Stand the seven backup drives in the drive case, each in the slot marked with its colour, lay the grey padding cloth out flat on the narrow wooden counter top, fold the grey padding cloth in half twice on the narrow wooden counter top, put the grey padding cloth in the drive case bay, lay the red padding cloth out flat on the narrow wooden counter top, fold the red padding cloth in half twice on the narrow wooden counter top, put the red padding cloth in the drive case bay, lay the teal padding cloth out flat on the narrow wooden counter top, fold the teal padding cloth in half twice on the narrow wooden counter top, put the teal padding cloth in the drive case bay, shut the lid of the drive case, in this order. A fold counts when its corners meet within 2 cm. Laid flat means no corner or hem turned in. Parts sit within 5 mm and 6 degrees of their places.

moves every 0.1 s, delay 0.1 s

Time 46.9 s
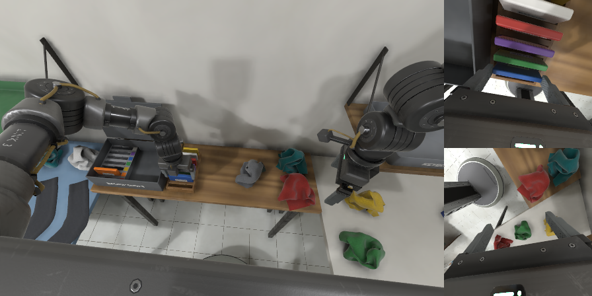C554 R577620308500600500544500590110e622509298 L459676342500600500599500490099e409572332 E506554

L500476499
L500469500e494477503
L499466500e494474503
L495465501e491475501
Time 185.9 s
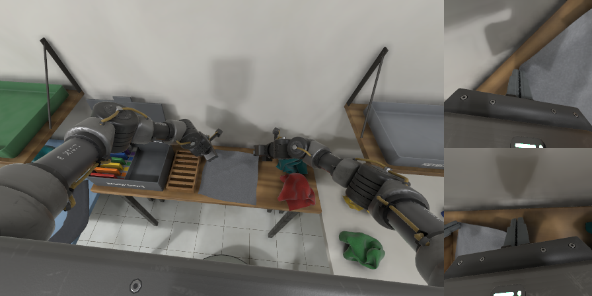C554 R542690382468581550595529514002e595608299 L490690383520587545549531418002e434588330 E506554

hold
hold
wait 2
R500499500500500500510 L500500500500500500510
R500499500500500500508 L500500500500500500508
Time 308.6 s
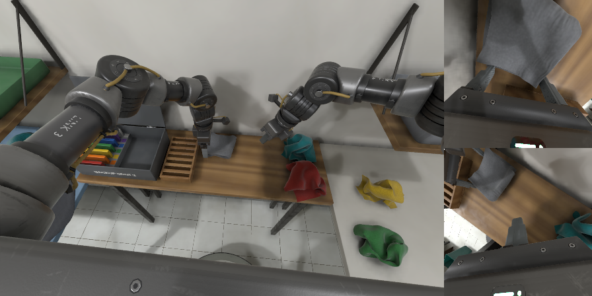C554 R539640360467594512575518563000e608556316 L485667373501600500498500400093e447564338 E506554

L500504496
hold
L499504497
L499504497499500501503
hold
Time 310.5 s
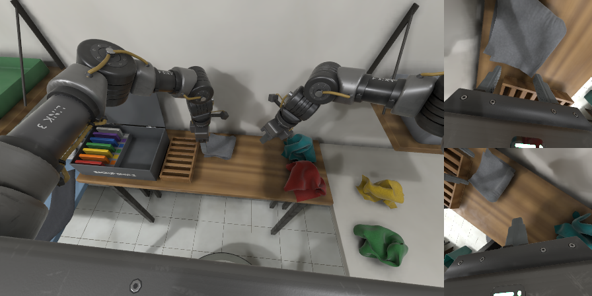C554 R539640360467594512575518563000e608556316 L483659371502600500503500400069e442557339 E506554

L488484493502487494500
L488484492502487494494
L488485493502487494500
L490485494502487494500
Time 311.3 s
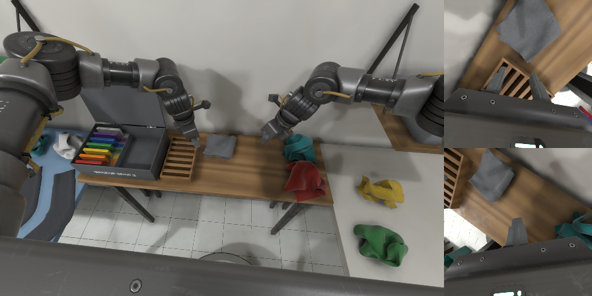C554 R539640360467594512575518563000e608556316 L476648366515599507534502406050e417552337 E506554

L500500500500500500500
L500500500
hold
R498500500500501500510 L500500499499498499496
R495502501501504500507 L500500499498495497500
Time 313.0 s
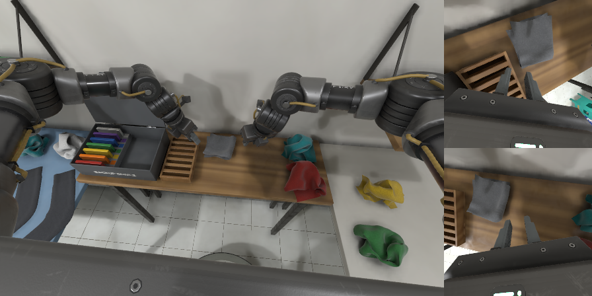C554 R526645362486594530597507524031e590561322 L475648366539592504576471442026e400562330 E506554

R489505500502512498505 L499500500495485493497
R489505500502511497500 L500500500495485492500
R488505501502511497504 L499499500495485492496
R488504501502512497500 L499500500495485492500e486507491
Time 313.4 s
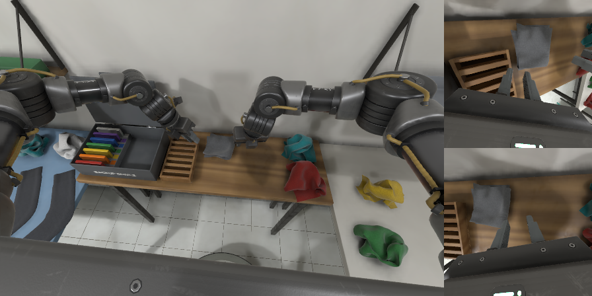C554 R522647362493594534599504510036e583563324 L475648366545589507582461459023e396565328 E506554

R488504501502512498500 L499499501496486493500
R487505501502511498500 L500500500496487494500
R484507502501508498500 L500500500497490495500
R479510504 L500500500
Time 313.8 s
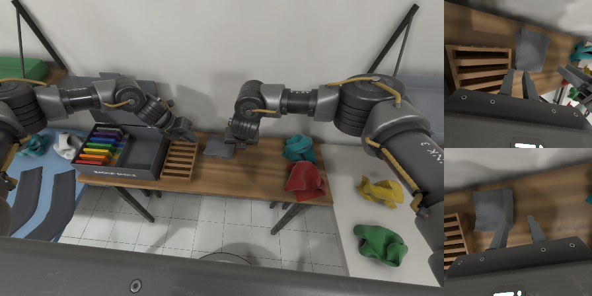C554 R516650363503593537600500492040e568566325 L474648366553584511584450480019e390569324 E506554

R475512506500501500503
R474513507 L500499501500500500500
R475513507 L500500500
R477512506501500500500
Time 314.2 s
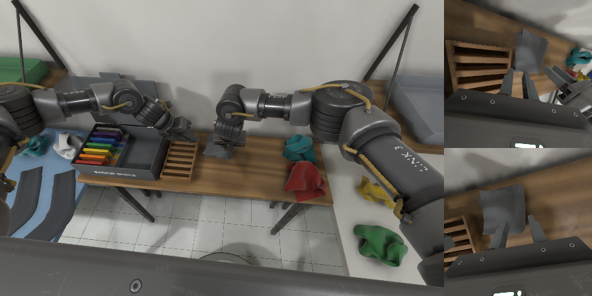C554 R507654365504593537599500490043e560568324 L474648366554583512584448483019e390569324 E506554

R482512505
R490512502
R497512501e496513496
R500512500e500515496
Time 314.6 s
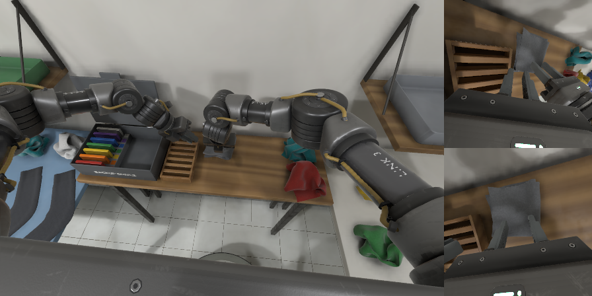C554 R500659367504593537599500490043e551572322 L474648366554583512584448483019e390569324 E506554

R501512500e502515496
R500511500e500513496
R499510500e500511496
R499508500e500510497
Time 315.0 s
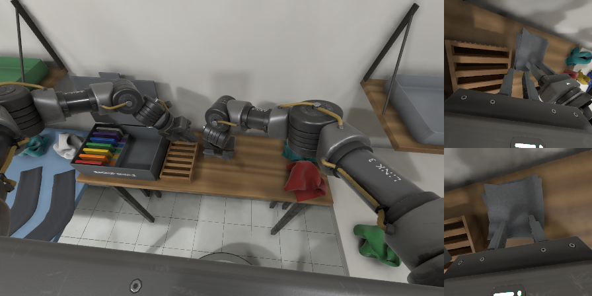C554 R500664367504593537599500490043e551578320 L474648366554584512584449483019e390569324 E506555

R500506500500500500497e501507498
hold
R501501499
hold
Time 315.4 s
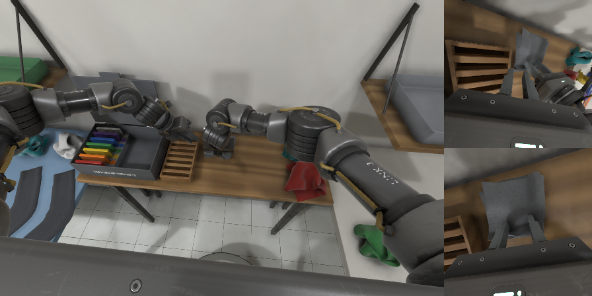C554 R500666367504593537599500490040e551580319 L474648367554583512584449483019e390569324 E506554

hold
hold
R501501500500500500503
hold
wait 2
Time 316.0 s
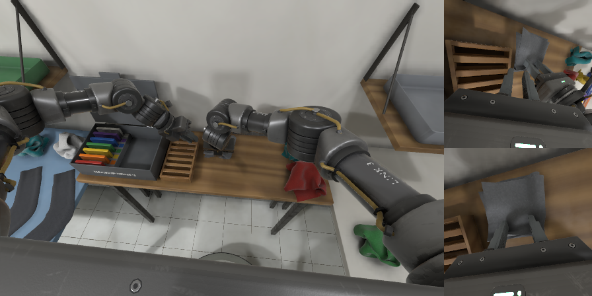C554 R500666367504593538600500490043e551580319 L474648367554584512584449483019e390569324 E506554

R502501498500500500497 L502500500
R505501496500499500500 L504500501
R508501494 L506501501
R511501492499498500500 L509502501
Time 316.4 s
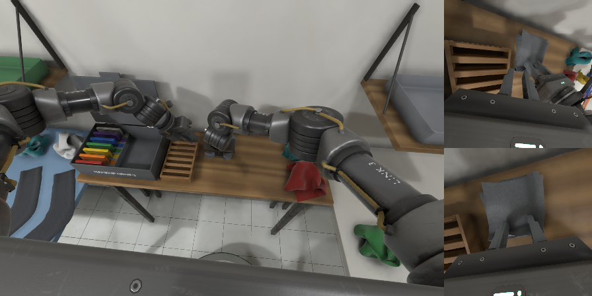C554 R501666366503593538600500491040e552580319 L475648367554583512584448483019e390569324 E506554

R513501490499498500500 L511502501
R514501490500498500500 L511502502
R513501489500498500500 L510502502
R513501489500498500503 L510502501
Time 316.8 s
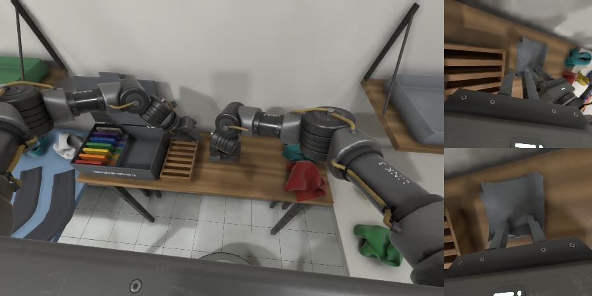C554 R506666362502593538600500493040e559581320 L479649367554584512584448483019e393570325 E506554

R514501489500498499500 L510502501
R514501489499498499500 L511503502
R514501489499497500497 L511503502
R514501490 L511502502
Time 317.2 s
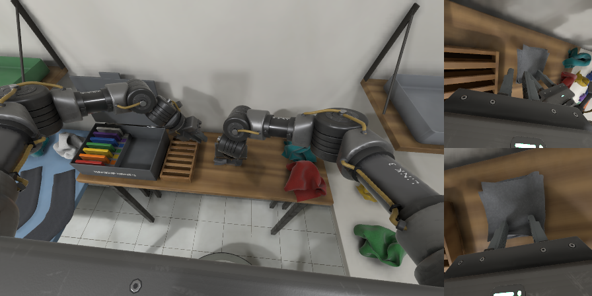C554 R511666358501593538600500497043e566582320 L484650368554583512584448483019e397571327 E506554

R514501490500498500500 L510502501
R513501490500498500500 L510502501
R510501492 L507501501
R507501495 L505500501
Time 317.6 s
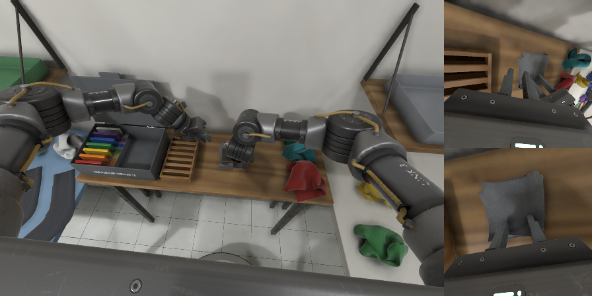C554 R516666354500593538600500500040e573583319 L488651369554584512584449483019e400572328 E506554

R503501498499499499500
R502501499499499499503
R501501500500500500500
hold
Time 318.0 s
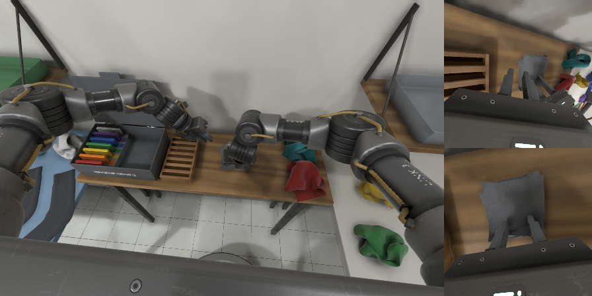C554 R517666353500593537600500501041e575583319 L488651369554584512584449483019e402573329 E506554

R501501499500500500497
hold
R500501500
hold
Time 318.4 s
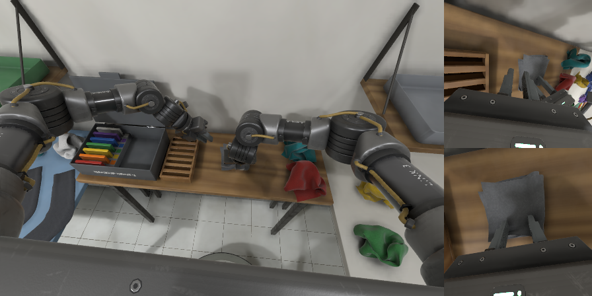C554 R517666353500593538600500501040e575583319 L488651369554584512584449483019e401573329 E506554

hold
hold
L505504503498500501497
R500501500500500500503 L510507507496500503500
L515510509494500505500e534496513
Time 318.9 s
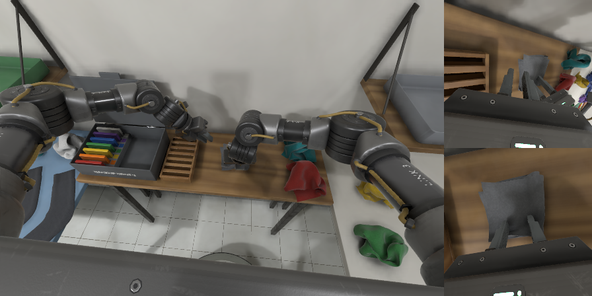C554 R517666353500593538600500501040e575583319 L489651369553584511584449483016e403573329 E506554

R501501500 L517511510494500506500e539495513
R501501500500500500497 L517512511493500506500
L516512511493500506500
L516511511494500506497
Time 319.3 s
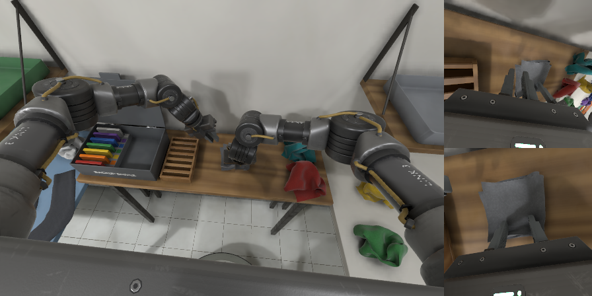C554 R517666353500593538600500501043e575583319 L495656373547588503588454487016e418572334 E506554

L516511509494500505500
L512510506496500504500
L507510503
L503510501
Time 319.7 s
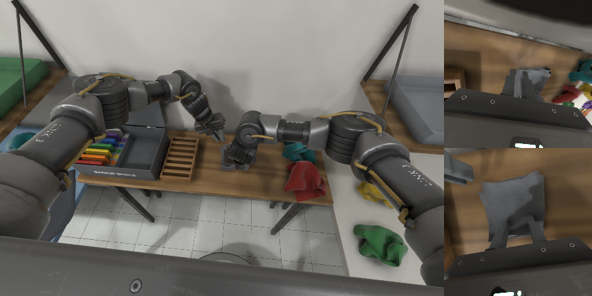C554 R517666353500593538600500501040e575583319 L501660377541591496591459491013e435572336 E506554

R500501500500500500503 L503510500
L503509499
L504509500
L504506500
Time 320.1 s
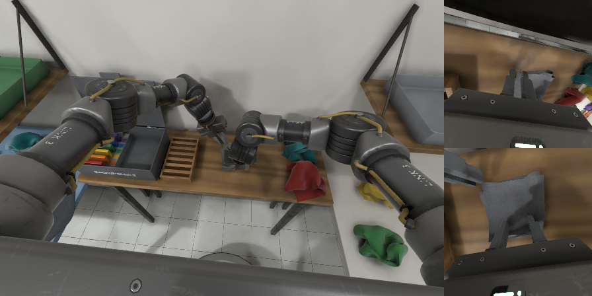C554 R517666353500593538600500501042e575583319 L503665377540591496591459491013e440575335 E506554

R500501500500500500497 L504504500
L505502499
L506501499
R501501500500500500509 L506500499
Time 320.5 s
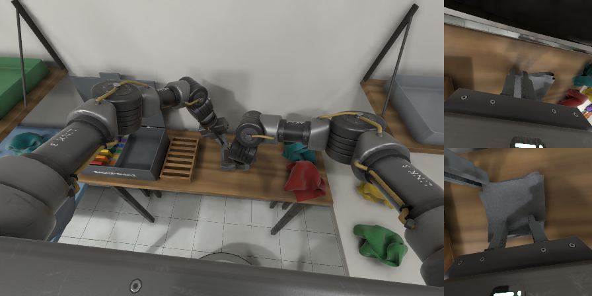C554 R517666353500593538600500501043e575583319 L504666377540591496591459491013e442576335 E506554

R501501500 L504500500
L502500500
hold
hold
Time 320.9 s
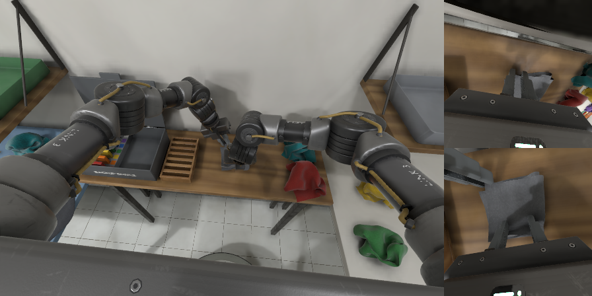C554 R517666353500593538600500501041e575583319 L506666377540591496591459491013e443576335 E506554

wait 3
L496500501
L492499501
L488499501
L487499500
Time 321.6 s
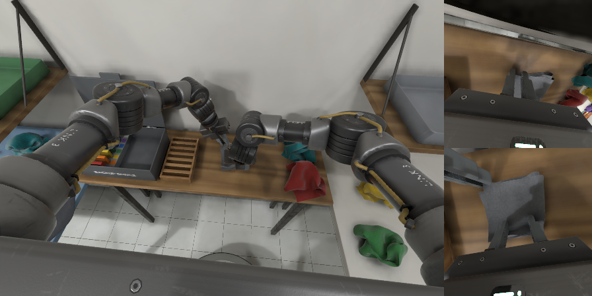C554 R517666353499593538600500501041e575583319 L504666377540591496591459491013e440576335 E506554

L489500498
L492500495
L495501491
L497501488
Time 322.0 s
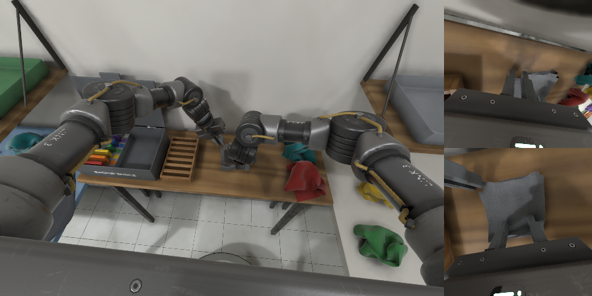C554 R517666353500593538600500501041e575583319 L500666376541591496591459491013e436576335 E506554

L500501487
L501500489
L503500494
L504500498
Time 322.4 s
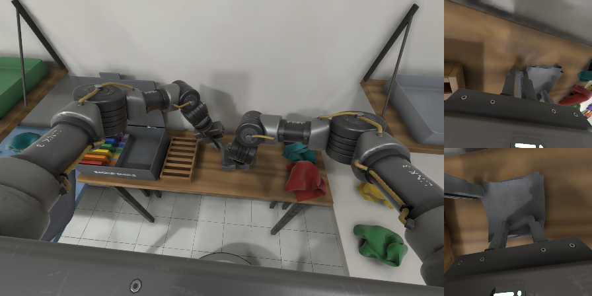C554 R517666353500593538600500501041e575583319 L500666371540591496591459491013e431577335 E506554

L505500500
L505500500e505497502
L505500500
L506500500
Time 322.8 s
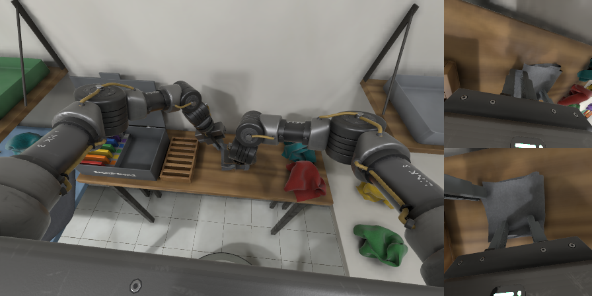C554 R517666353500593538600500501041e575583319 L501666371540591496591460491013e432577335 E506554

L506500500
L506500499
L505500500
L505501500
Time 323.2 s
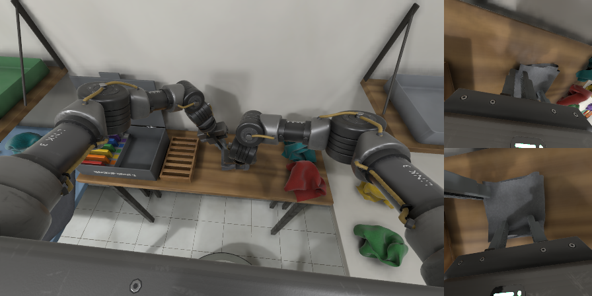C554 R517666353500593538600500501041e575583319 L504666371540591496591459491013e434576335 E506554

L504500500
L504500500
hold
hold
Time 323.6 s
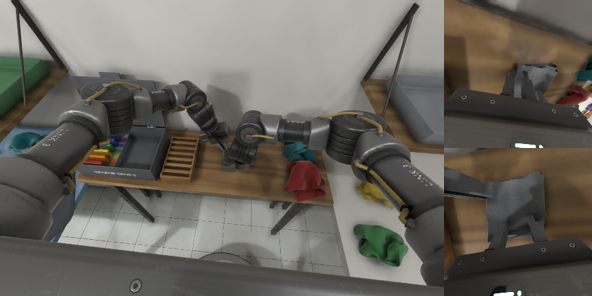C554 R517666353500593538600500501041e575583319 L505666371540591496591459491013e436576335 E506554

hold
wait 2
L500498500
L499497500
L496495503
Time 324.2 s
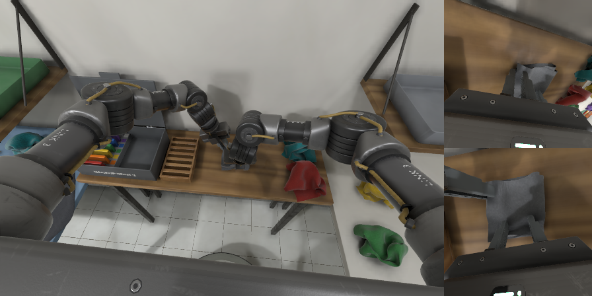C554 R517666353500593538600500501041e575583319 L505665371540591496591459491013e436576335 E506554

L493495505
L490495508
L489496509
L489496508
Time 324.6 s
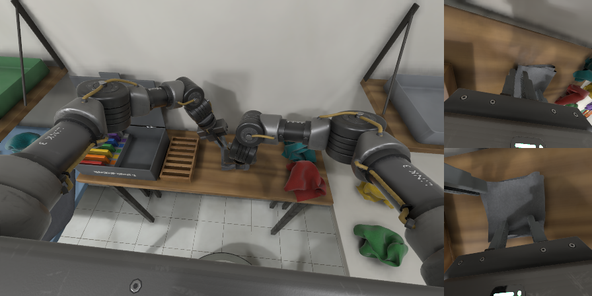C554 R517666353500593538600500501041e575583319 L502664373540591496591459491013e435575335 E506554

L491497506
L495498504
hold
hold
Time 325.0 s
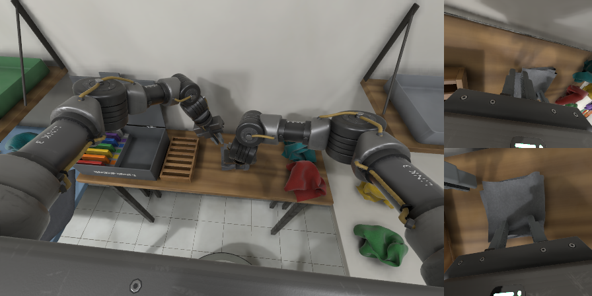C554 R517666353500593538600500501041e575583319 L499662375541591496591459491013e433574336 E506554

hold
hold
R500501496 L499496499502505500500
R500501493e499498501 L498493498504509499500
R499501489 L497489497506513499500
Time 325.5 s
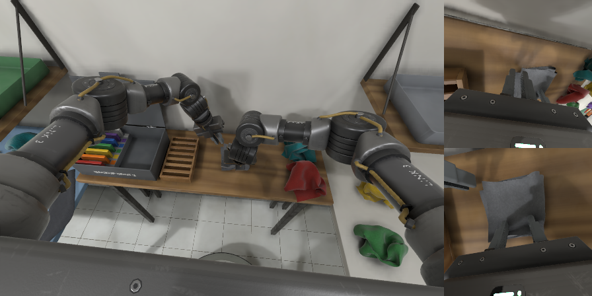C554 R517666352500593538600500501042e575583319 L499661375540591496590459486013e433573336 E506554

R499501488 L497488495507515499500
R499500487 L496487496507517500500
R499499488 L497488496507517500500e493484502
R499493491 L497491497507516500500
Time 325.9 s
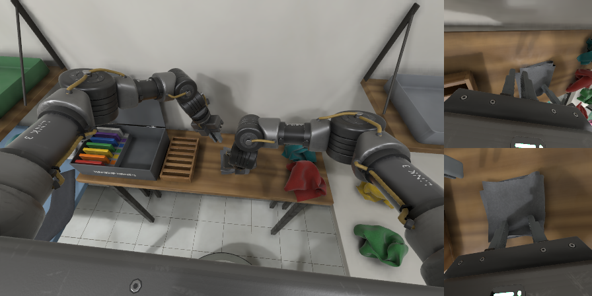C554 R516666348500592538600500501042e575583319 L498657373540591496585461464013e429569336 E506554

R500486496 L497494497507516501500
R500481499e499483506 L497496497507516501500
R502480500499500500500e500480507 L497497497507517501500
R506483500498498500500e508480506 L499499497506516502500
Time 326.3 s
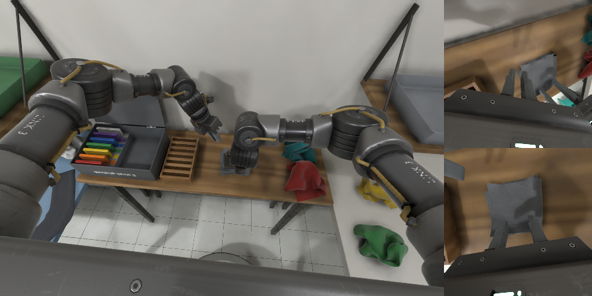C554 R516660346499593538600500501042e575580320 L497654372539592496574467441013e427564337 E506554

R512487501498495501500e518486502 L502501497506516502500
R516489502498493502500e527487500 L504501498506517501500
R517491501498492503500 L504503498506517501500
R517490502497492502500 L504502498506517501500
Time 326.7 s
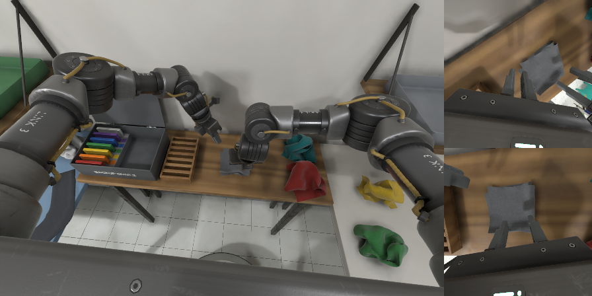C554 R521655347495593535600502508042e581574321 L497655371536593496558474423013e429562338 E506554

R516491501497492502500 L504502498506517502500
R517491501497492502500 L503502499506517502500
R517491501498492503500 L504502498506516501500
R518490502498492503500 L505502498506516501500
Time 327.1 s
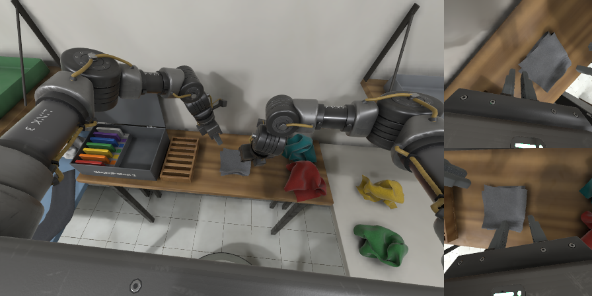C554 R528651347489594531598505519042e593571320 L499656371533594495538482409013e434560338 E506554

R517490501497492502500 L504502498506517501500
R517490501497492502500 L504502498506517501500
R516491501498493502500 L503503498506516501500
R517491501498493502500 L504502499506516501500
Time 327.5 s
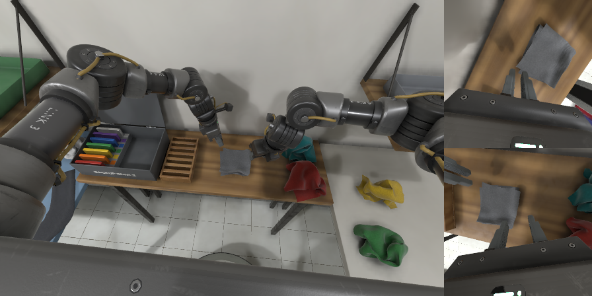C554 R535647348482595526595510530042e603568316 L500657370531595496516490402013e437559338 E506554

R517491501497492502500 L504502499506516502500e511493500
R516491501498493502500 L504502498505515501500e511492501
R513493501498494502500 L503502498504513501500e507494499
R507496500
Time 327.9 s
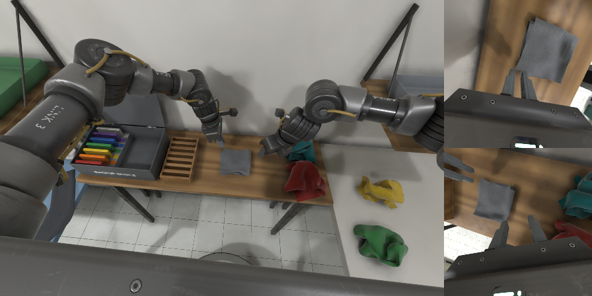C554 R542643348477595521591514540042e613565312 L502658369528596497492499400013e441556339 E506554

L500500500501503500500
hold
hold
hold
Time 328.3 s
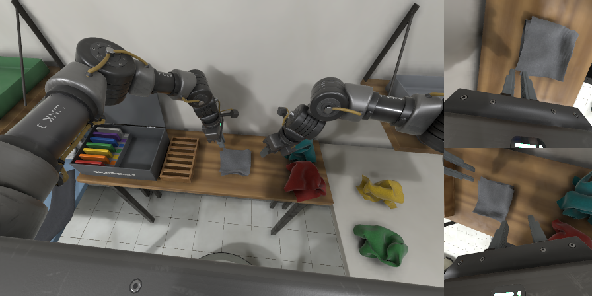C554 R543643348476595520590514541042e614564312 L502658369528596497489500401013e442556339 E506554

L502503500501499503500
L504506501501499506500
L506509501501500509500
L507510502501500510500
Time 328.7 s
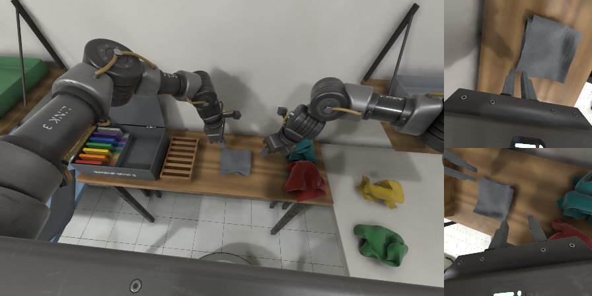C554 R543643348476595520590514540042e614564312 L503660370523597498490500400013e445556338 E506554

L507511501501500510500e533511493
L505510501501500509500e528513492
L503508500
L501506500
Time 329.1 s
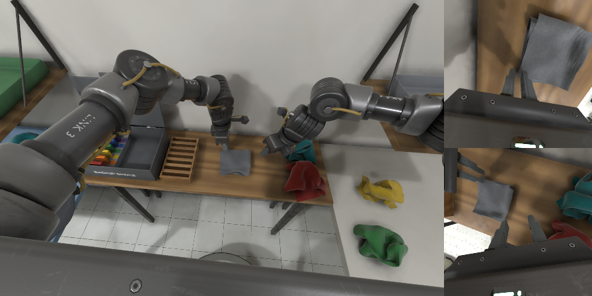C554 R543643348476595520590514540042e614564312 L505664370510600499490500400013e458560336 E506554

L500506500
L499506500
L500505500e500509499
L500504500e500509499
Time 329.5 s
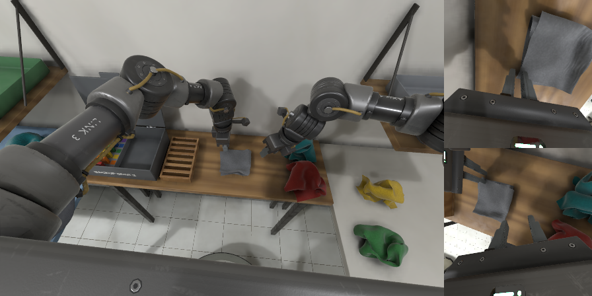C554 R543643348476595520590514540042e614564312 L506666370509600499490500400013e460563335 E506554

L500503500500500501500e502506498
hold
hold
hold
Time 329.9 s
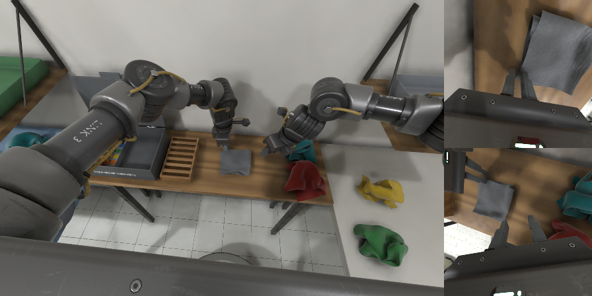C554 R543643348476595520590514540042e614564312 L506666370509600499490500400013e460565335 E506555

hold
L500502500500500500495
hold
hold
hold
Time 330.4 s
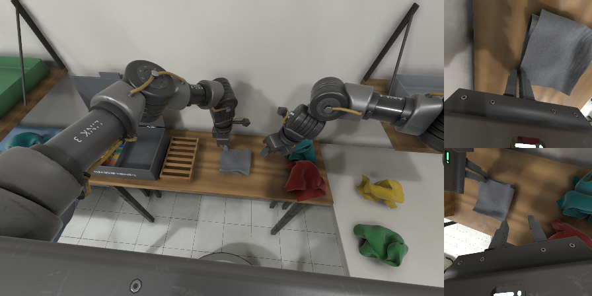C554 R543643348476595520590514540042e614564312 L506667370508600499490499400007e461565335 E506554

L500502500501500500495
hold
hold
hold
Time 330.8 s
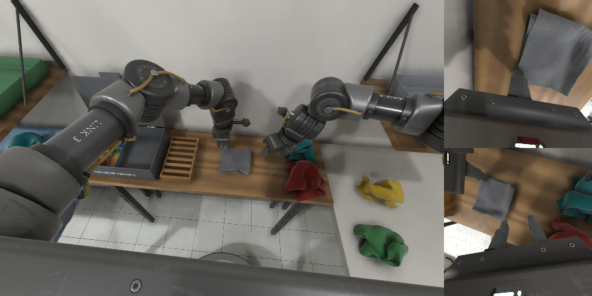C554 R543643348476595520590514540042e614564312 L506666370508600499490500400000e460565335 E506554

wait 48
L500501500
L500499499
L501497498
L502494496
L503492496
L503492496
